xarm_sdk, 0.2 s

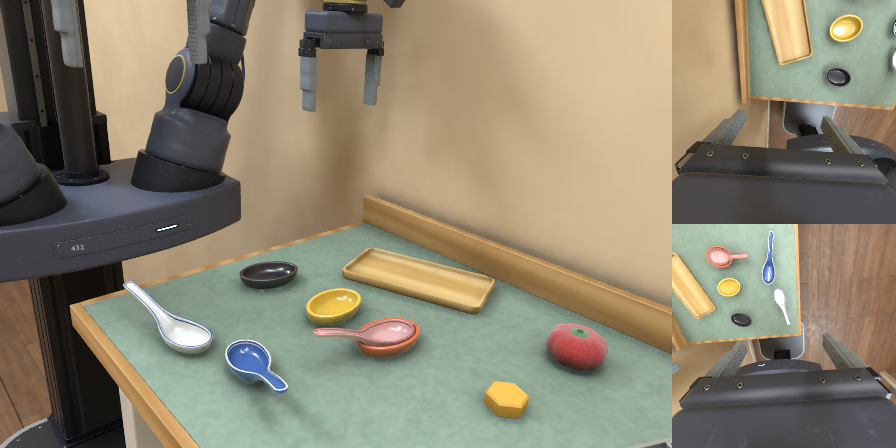R 440 -69 311, 0 0 -100, 0 -100 0, 110. L 360 263 234, 0 0 -100, 0 -100 0, 110. Camera 967 -286 355, -69 63 -36, 66 75 4
right.set_servo_cartesian([440.1, -68.6, 311.4, 179.9, 0.1, 0.0])
right.set_gripper_position(850)
left.set_servo_cartesian([359.7, 262.9, 233.8, 180.0, 0.1, 0.0])
left.set_gripper_position(850)

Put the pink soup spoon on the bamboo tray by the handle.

right.set_servo_cartesian([440.2, -68.8, 311.7, 180.0, 0.1, -0.1])
left.set_servo_cartesian([373.0, 250.9, 230.1, 179.9, 0.2, 3.5])
